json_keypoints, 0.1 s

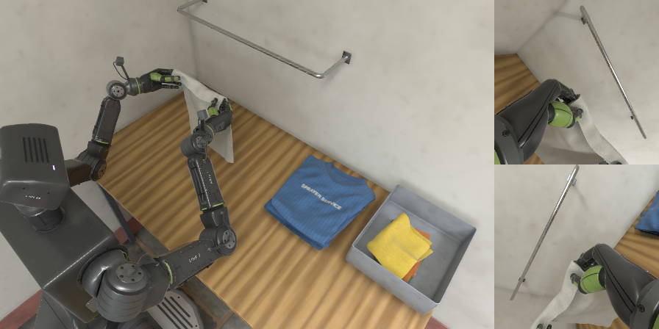R 640 99 1179, 57 82 2, 81 -56 -20, 0, tips 16 42 122, 20 58 124, 3 57 124, -13 54 122, -28 55 110. L 644 312 1172, 56 -83 2, -81 -55 20, 0, tips 16 -43 123, 22 -57 125, 5 -56 124, -13 -52 121, -28 -53 109. Base. Camera 26 -589 1924, 48 43 -76, 67 -75 0
{"right": {"points": [571.2, 0.1, 1176.9, 631.5, 104.3, 1181.5, 647.9, 93.0, 1177.5], "thumb": [15.6, 42.3, 121.9], "index": [20.4, 57.5, 124.5], "middle": [3.5, 57.5, 124.4], "ring": [-12.5, 53.7, 121.7], "little": [-27.6, 55.3, 109.6]}, "left": {"points": [576.0, 411.1, 1169.5, 635.5, 306.5, 1173.6, 651.7, 317.5, 1169.5], "thumb": [16.3, -42.8, 122.7], "index": [21.7, -56.8, 125.0], "middle": [4.6, -56.0, 124.4], "ring": [-13.0, -52.2, 121.4], "little": [-27.6, -53.5, 109.2]}, "base": [0.0, 0.0, 0.000]}

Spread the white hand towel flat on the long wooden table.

{"right": {"points": [571.2, 0.2, 1176.8, 631.6, 104.2, 1181.5, 647.8, 93.1, 1177.6], "thumb": [16.9, 54.0, 117.1], "index": [20.8, 50.0, 122.0], "middle": [3.8, 53.2, 122.6], "ring": [-12.5, 54.0, 121.7], "little": [-27.5, 55.3, 109.6]}, "left": {"points": [576.0, 411.2, 1169.6, 635.5, 306.6, 1173.6, 651.7, 317.5, 1169.5], "thumb": [16.8, -56.0, 117.3], "index": [20.6, -46.1, 120.9], "middle": [4.7, -52.4, 122.7], "ring": [-13.0, -52.2, 121.5]}, "base": [0.2, 0.2, 0.000]}
